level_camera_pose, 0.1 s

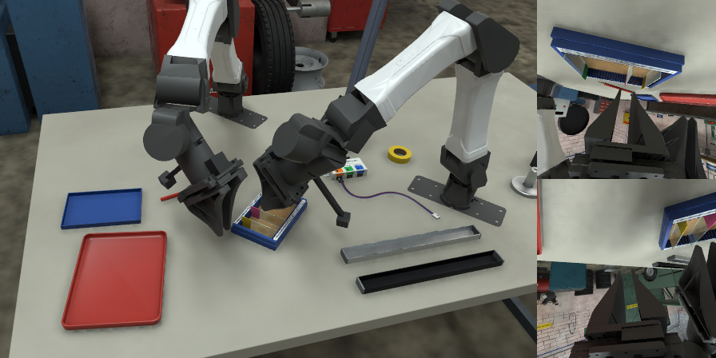R -50 584 594, 56 72 -41, 57 3 82, 17. L 35 609 687, -64 69 34, -47 -1 -88, 18. Camera 664, 3 62 78, 100 -5 0
R488646398556572459557503582017 L509652422436569534453499412018

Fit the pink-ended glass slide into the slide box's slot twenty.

L509655422437569535453501412018
